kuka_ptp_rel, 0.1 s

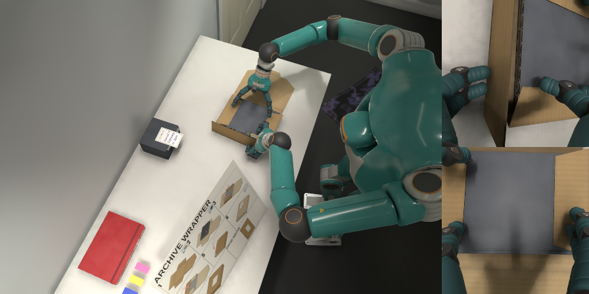R joints 35 55 -25 105 75 -72 53, 465 -213 40, 18 46 -87, 95 -30 4, 126, tips 0 -75 145, 12 74 147, -12 73 147. L joints 82 34 -87 103 -133 48 -4, 450 -81 27, 31 -47 -83, -33 -87 37, 57, tips 0 36 134, 12 -36 135, -12 -40 135. Torso joints 468. Base. Camera 509 551 1239, 5 -44 -90, -100 -8 -2

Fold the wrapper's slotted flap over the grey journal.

R: GRIP(116.3)
R: SET_thumb({thumb_x 0.0, thumb_y -1.2, thumb_z 0.2})
R: SET_middle({middle_x 0.0, middle_y 1.2, middle_z -0.1})
L: PTP_REL {A1 0.37, A2 -0.19, A3 0.25, A4 0.18, A5 0.32, A6 0.46, A7 0.15}
L: GRIP(42.3)
L: SET_middle({middle_x 0.0, middle_y 2.1, middle_z -0.5})
